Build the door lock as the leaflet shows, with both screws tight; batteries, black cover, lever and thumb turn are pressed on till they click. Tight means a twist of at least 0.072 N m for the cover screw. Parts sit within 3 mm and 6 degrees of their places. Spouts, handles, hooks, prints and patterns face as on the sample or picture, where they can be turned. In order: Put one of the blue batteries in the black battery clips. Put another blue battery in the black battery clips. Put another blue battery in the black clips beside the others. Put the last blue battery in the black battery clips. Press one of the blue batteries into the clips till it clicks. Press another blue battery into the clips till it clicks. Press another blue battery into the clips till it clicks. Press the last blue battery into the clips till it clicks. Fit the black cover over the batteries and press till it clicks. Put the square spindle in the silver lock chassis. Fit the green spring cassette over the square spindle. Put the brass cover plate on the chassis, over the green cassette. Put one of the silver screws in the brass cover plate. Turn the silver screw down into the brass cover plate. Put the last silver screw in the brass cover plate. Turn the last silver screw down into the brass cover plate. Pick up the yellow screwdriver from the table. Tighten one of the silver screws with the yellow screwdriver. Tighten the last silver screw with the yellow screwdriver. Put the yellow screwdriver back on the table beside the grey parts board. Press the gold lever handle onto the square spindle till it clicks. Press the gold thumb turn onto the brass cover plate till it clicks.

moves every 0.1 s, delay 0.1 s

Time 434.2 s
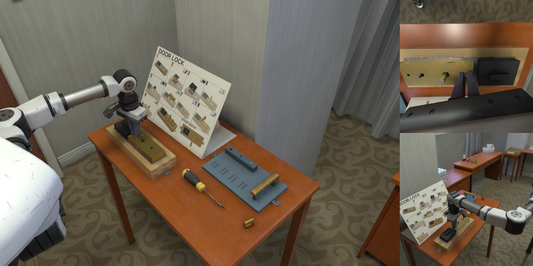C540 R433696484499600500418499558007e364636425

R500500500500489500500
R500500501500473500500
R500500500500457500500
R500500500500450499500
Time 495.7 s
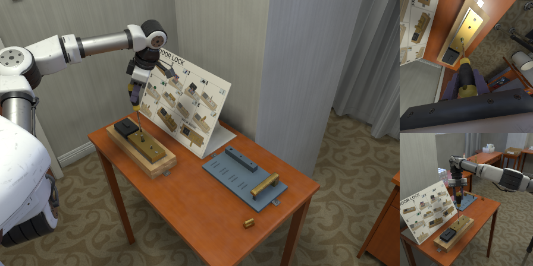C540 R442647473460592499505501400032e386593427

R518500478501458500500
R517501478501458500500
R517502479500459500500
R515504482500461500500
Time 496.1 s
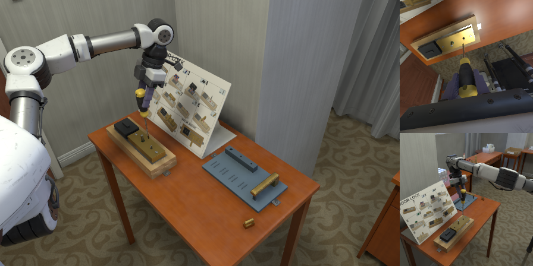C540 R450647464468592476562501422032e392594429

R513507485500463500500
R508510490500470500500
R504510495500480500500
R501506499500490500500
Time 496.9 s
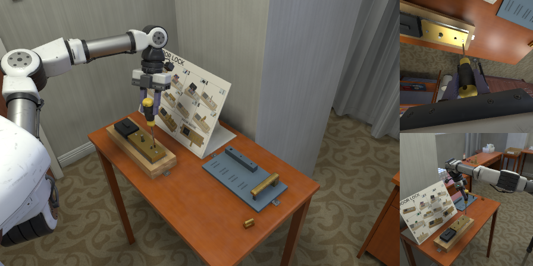C540 R455652458486592463594501466032e389595429

R500501501
R501506501
R501511501
R501512501
R500510500
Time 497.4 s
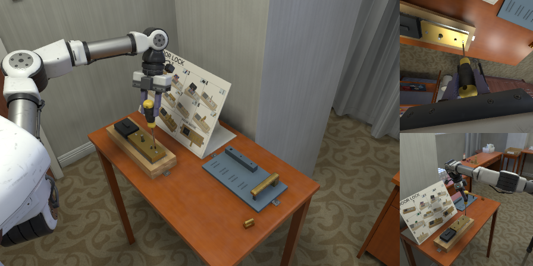C540 R455654459485592463594501466032e389597429

R500508500
R500506500
R500504500
hold
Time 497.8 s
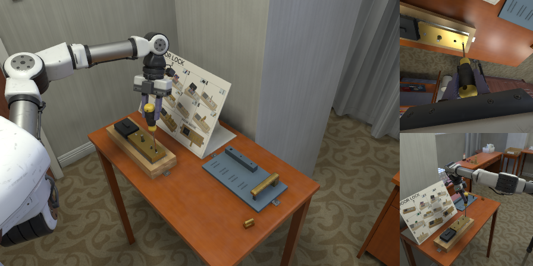C540 R456657459486592463594501466032e389598430

hold
R499504500500506499500
R499505500500513499500
R500505500500520500500
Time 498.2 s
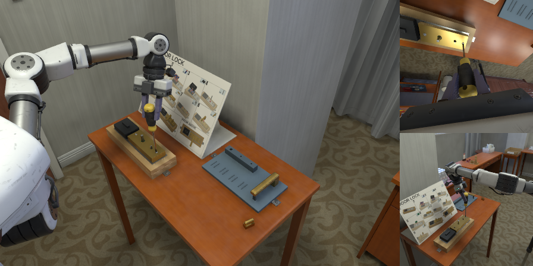C540 R455657459485592463593501463032e389598430

R500505500500526500500
R499505500500530500500
R499505501500532500500
R499505501500533500500
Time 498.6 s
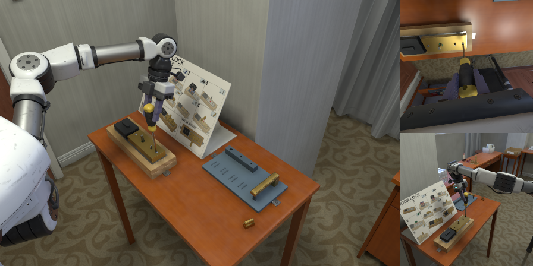C540 R455657459473592471574501433032e392598431

R499505501500533500500
R499505501500533500500
R499505501500533500500
R499505501500532500500
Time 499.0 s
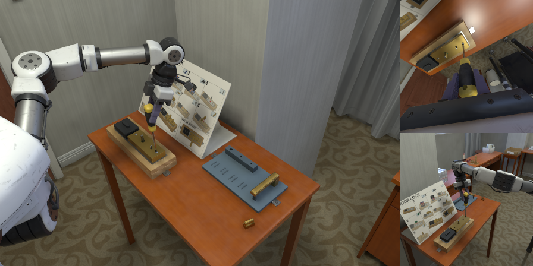C540 R455657459462592487534501406032e394598431

R498505501500532500500
R498506502500533500500
R499506502500533500500
R499506502500533500500
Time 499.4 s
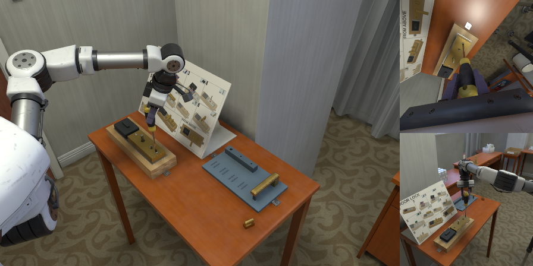C540 R455657459461592506486501401032e391597430

R499506501500532501500
R499506501500531500500
R499506502500529500500
R500506502500523501500
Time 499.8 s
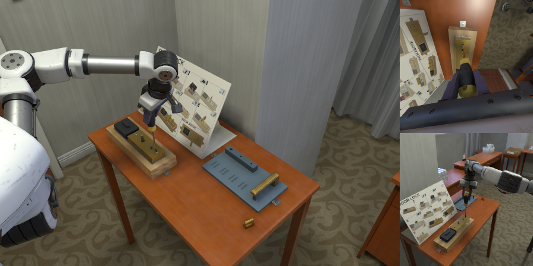C540 R455657459469592524443502418032e385596428

R500506501500516501500
R500506501500509501500
hold
hold
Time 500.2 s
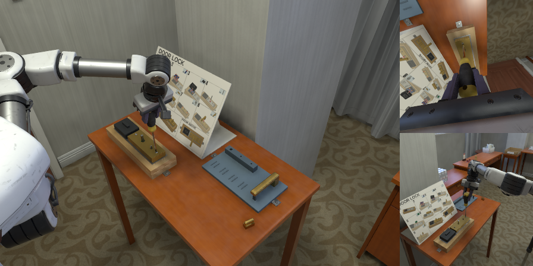C540 R455657459475592531424501435032e381596426

R499506501500506500500
R499506501500512500500
R499505501499519500500
R500505502499525500500
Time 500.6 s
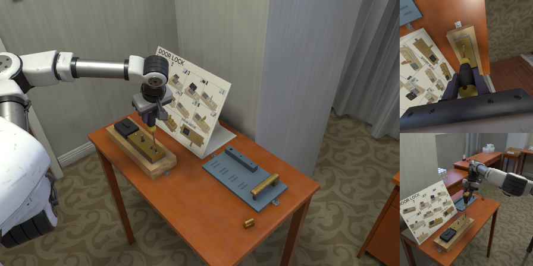C540 R455657459478592533419501442032e379596426

R500505501500528500500
R500505500500527500500
R500505501500522500500
R500505501499516501500
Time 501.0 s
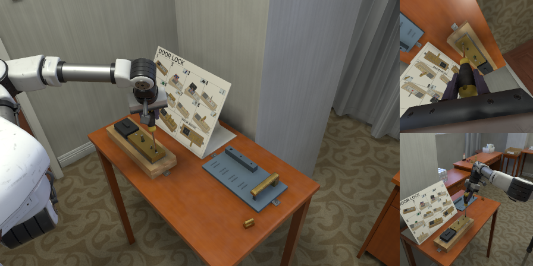C540 R455657459492592539403502477032e370598423

hold
R500505500500503500500
hold
hold
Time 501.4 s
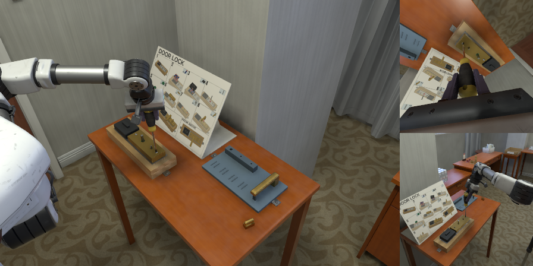C540 R455657459498592540400501491032e367599421

R500500501499495500500
R500495501499490500500
R500490500500489501500
R500487499500487501500
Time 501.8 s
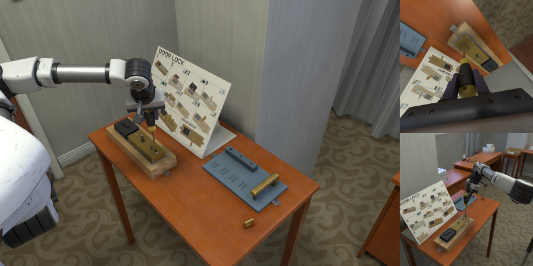C540 R455656460495592539401501484032e369598422

R500489500500479500500
R500492501501469500500
R500496500501463500500
R500498499500460500500
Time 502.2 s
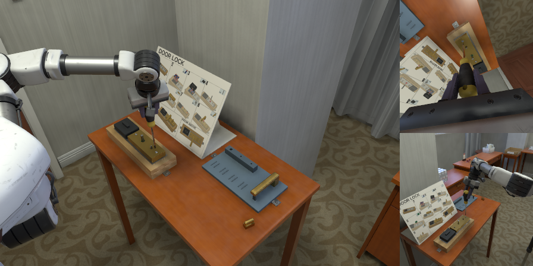C540 R455652460483592535411501454032e376593423

R499499500500459500500
R500499500500459500500
R500499500501459500500
R500499500501460500500
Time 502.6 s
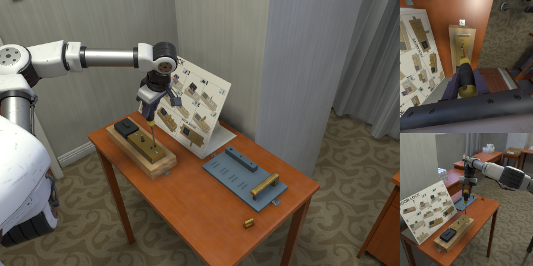C540 R455651459465592519454501411032e387591426

R500500499500460500500
R501500499500459500500
R501500500501459500500
R500500500501459500500
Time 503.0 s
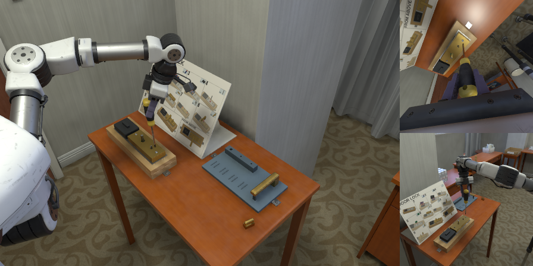C540 R455651459461592495514501401032e394592428

R500500500500459500500
R500500500500459500500
R501500500500461500500
R500499500500464500500
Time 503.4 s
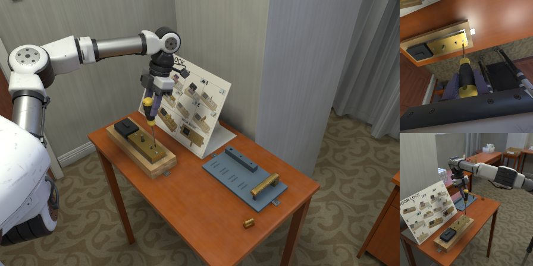C540 R455651459470592473569501427032e394593429

R500500500500471500500
R500500500500480500500
R501500500500490500500
hold
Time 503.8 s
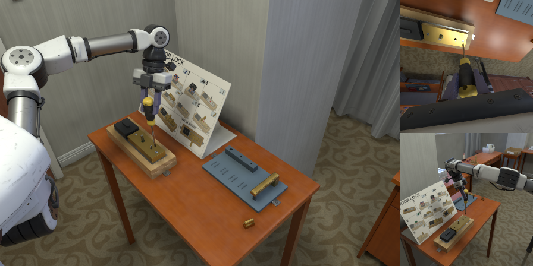C540 R455651459485592463593501463032e390593428

hold
hold
R500506500
R500512500
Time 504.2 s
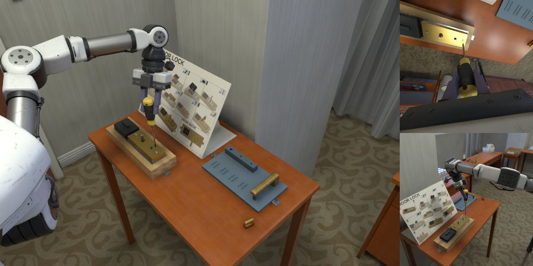C540 R456651459486592463594501466032e390593428

R499513500
R499510499
R500508499
R500507500
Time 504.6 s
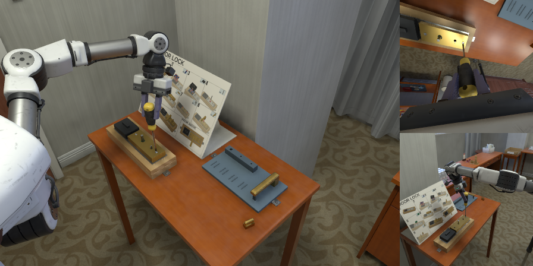C540 R455657459485592463594501465032e389595429

hold
hold
R500504500500505500500
R499504500501512500500
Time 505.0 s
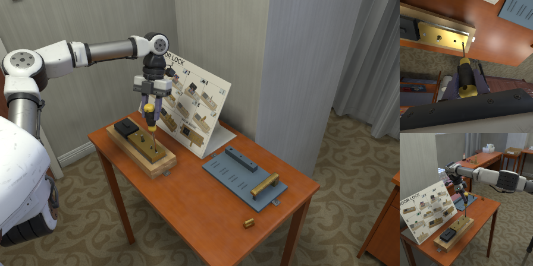C540 R455657459485592463594501465032e389596429

R499504500501520500500
R499504501500526500500
R499504501500530500500
R499504501500532500500
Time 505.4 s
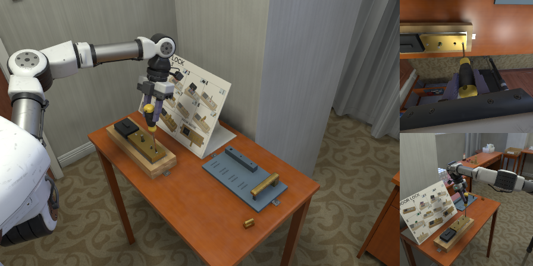C540 R455657459475592469578501437032e392596430

R499504501500533500500
R499504501500533500500
R499504501500532500500
R499504501500532500500
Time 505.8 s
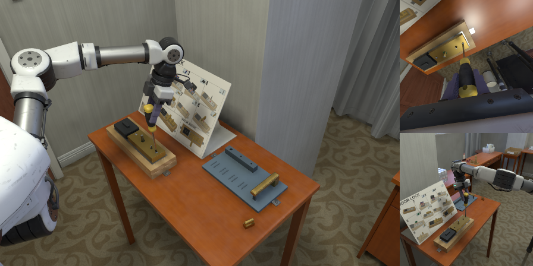C540 R455657459463592485540500408032e394596430

R499504501500533500500
R499504501500533500500
R499504501500533500500
R499504502500533500500
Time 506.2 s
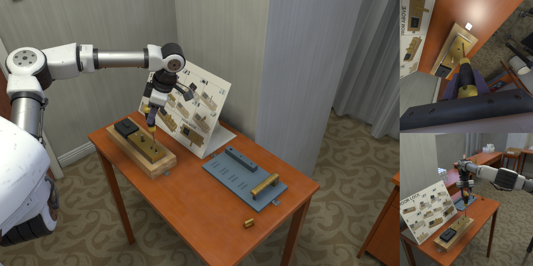C540 R455657459461592504492501400032e393595429

R499505502500532500500
R499505502500532500500
R499505501500531500500
R499505501500529500500
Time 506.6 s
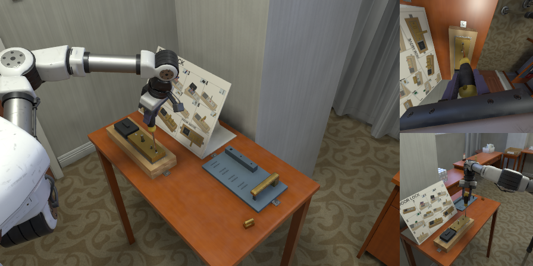C540 R455657459467592522447501415032e387594427

R500505501500523501500
R500505501499516501500
R499505501499509501500
R499505501
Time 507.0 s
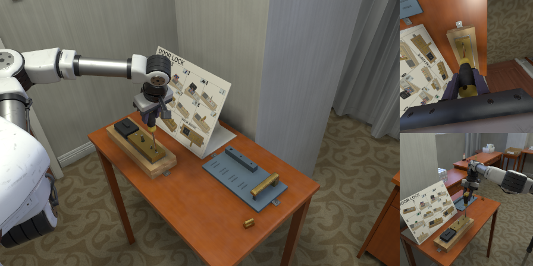C540 R455657459475592531424501435032e381594426

hold
hold
R499505501500506500500
R499505501500512500500
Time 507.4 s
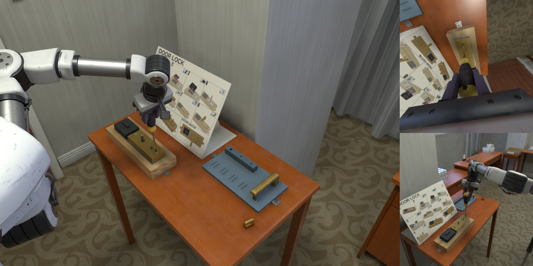C540 R455657459476592531423501436032e381594425

R499504501500520500500
R500504501499526501500e479521500
R500504501499530501500e476527500
R500504501499532500500
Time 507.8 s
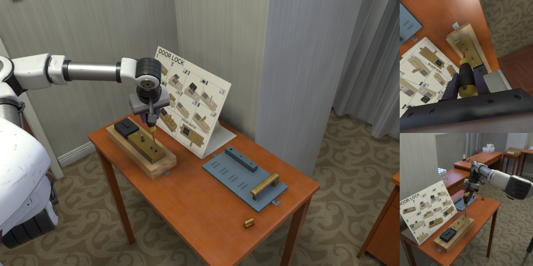C540 R455657459486592537407501463032e375597424

R500504500500531500500
R501504500500529500500
R501504501499524501500
R501504500499518501500
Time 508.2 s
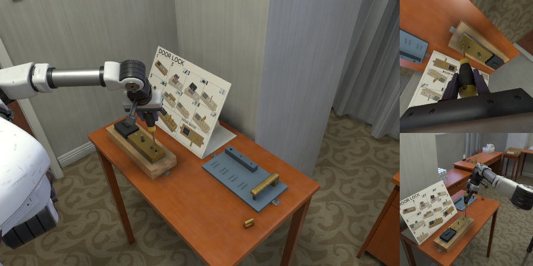C540 R455657460503592540400501505032e365604421

R500504500500510500500
R500504500
hold
hold
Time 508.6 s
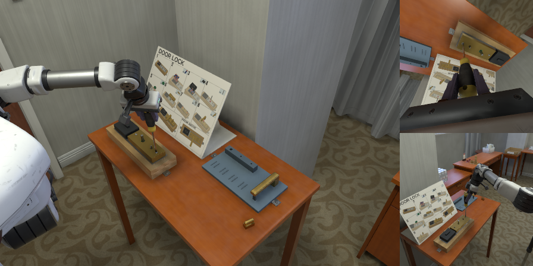C540 R455657460508592540401501516032e362605420

R501501500499497501500
R500498500499493500500
R500493500499494500500
R500489500
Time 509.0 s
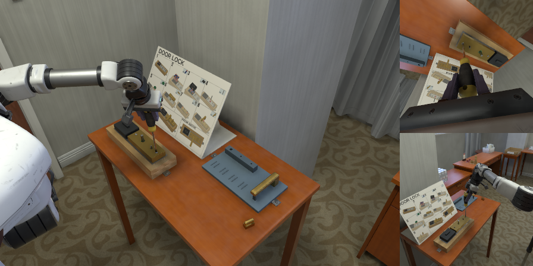C540 R455657460505592539400501510032e363604420

R500492500
hold
hold
R502498497498499499500
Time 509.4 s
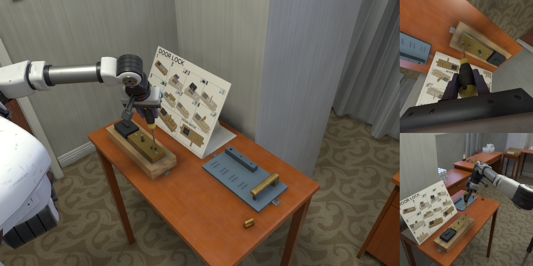C540 R455654460504592539400501509032e364603420

R506498492495497496500
R516510481486493491500
R524524471478490487500
R530534464472488485500
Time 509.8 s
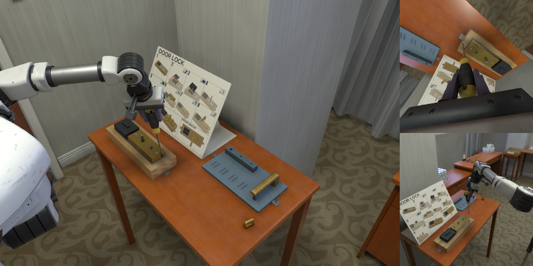C540 R460657454511596526401512501032e364606422

R531538461469486485500
R532538461468486486500
R531537462468487488500
R531537463468488489500
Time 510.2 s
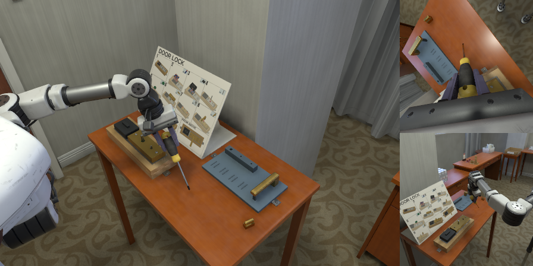C540 R474673438532594486408528472032e367626426

R530537463467489491500
R529537464467489492500
R529537466468490494500
R526535469470492495500
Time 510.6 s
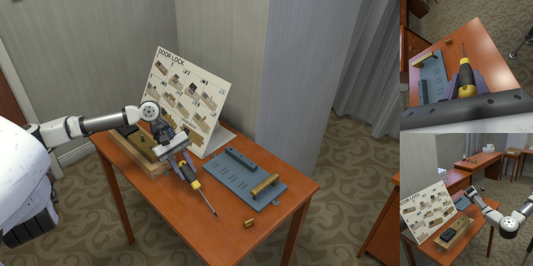C540 R488690422550572452419519445032e371651425

R523531473473494496500
R517524480480496497500
R511516487487497498500
R505508494493499499500
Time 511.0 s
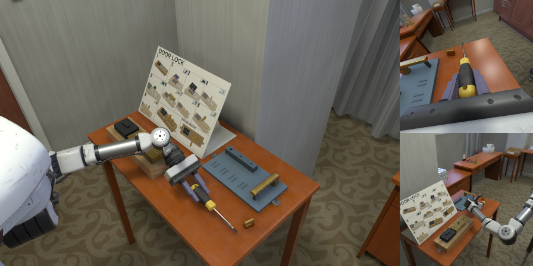C540 R497703412558548434424502435032e377672419

R501503498498500500500
R500500500
hold
R500501500
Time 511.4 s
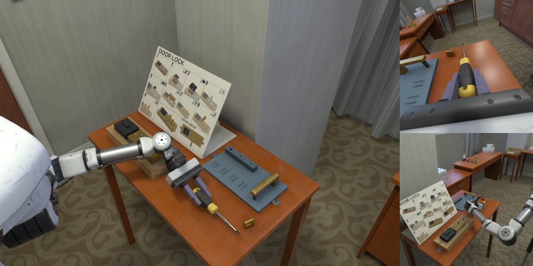C540 R498704411559545433425500434032e379675418

R499507501
R499514501
R499515501
R499511501
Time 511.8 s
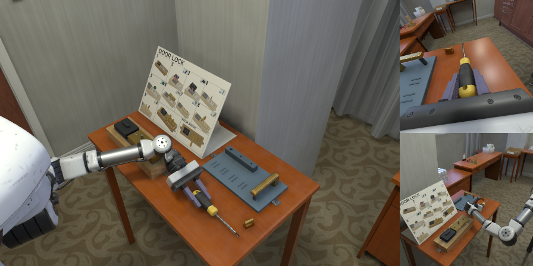C540 R498708411559545433425500434032e379676417

hold
R500502500
hold
hold
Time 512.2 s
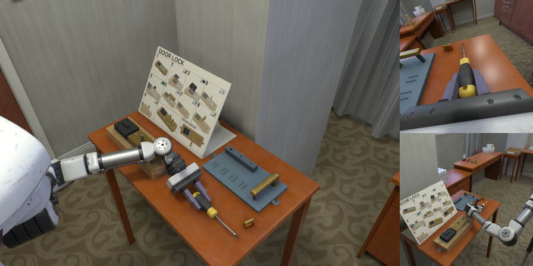C540 R498710411559545433425500434032e379677417

R500499500500500500510
hold
hold
hold
hold
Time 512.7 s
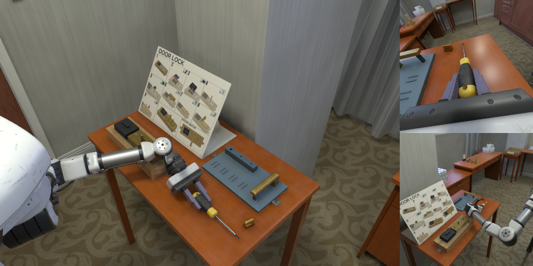C540 R498710411559545433425500434032e379677417

hold
hold
hold
R500501500504500504500
R500502500510501508500
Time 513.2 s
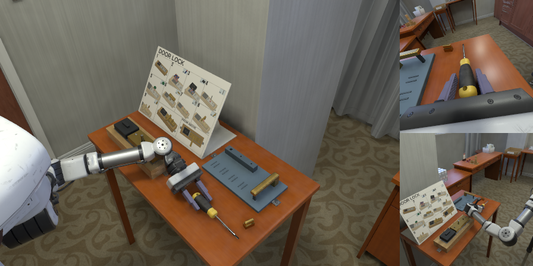C540 R498710411559546433425500434042e379677417

R500502500516501513500e505469520
R499502500520500517500
R499502501523500519500
R499503501523500518500
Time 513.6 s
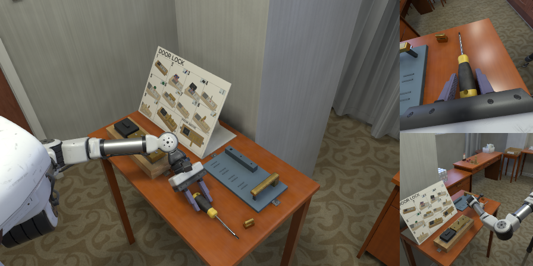C540 R498711411545573448424499434042e381664425

R499504501518500515500
R499504501513500510500
R499503501507500505500
R499501500502500502500
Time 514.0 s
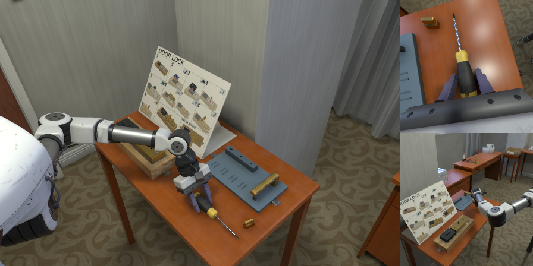C540 R498712412528590468424500435042e390647433

hold
hold
R500500500500500500460
R500500500500500500460
R500500500500500500460
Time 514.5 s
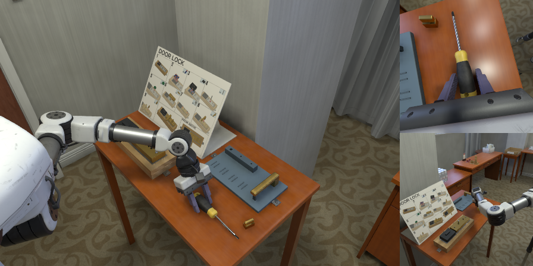C540 R497712412527591468425500434042e391646434

R500500500500500500464
hold
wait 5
R499494504
R497488510
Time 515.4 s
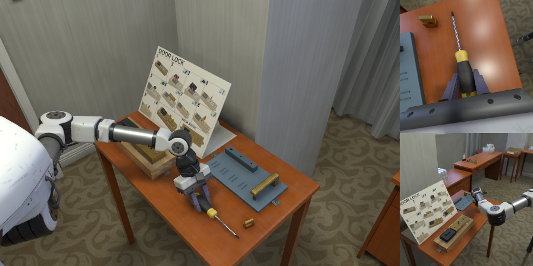C540 R497712412527591468425500434032e391646434

R493486525
R488488539
R486491547
R486495546
